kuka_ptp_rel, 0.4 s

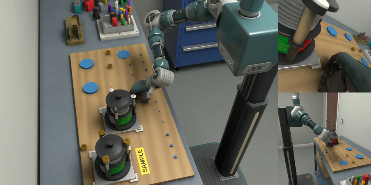R joints 50 39 -90 119 19 -104 121, 416 -112 14, -1 -1 -100, 76 -65 0, 6, tips 18 32 106, 18 61 107, 7 44 68, -10 40 60, -21 40 54. Torso joints 797. Base. Camera 627 813 1088, -15 -67 -73, -97 22 0

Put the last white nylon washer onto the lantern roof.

PTP_REL {A1 3.73, A2 0.54, A3 3.85, A4 5.71, A5 5.27, A6 -6.24, A7 -1.59}
GRIP(2.6)
SET_thumb({thumb_x -0.3, thumb_y -1.5, thumb_z 1.0})
SET_index({index_x -0.7, index_y 1.4, index_z 1.0})
SET_middle({middle_x 0.0, middle_y 0.0, middle_z 0.8})
SET_ring({ring_x 0.4, ring_y 1.8, ring_z -0.4})
SET_little({little_x -0.5, little_y 1.2, little_z -0.2})
SET_torso({t1 1.2})
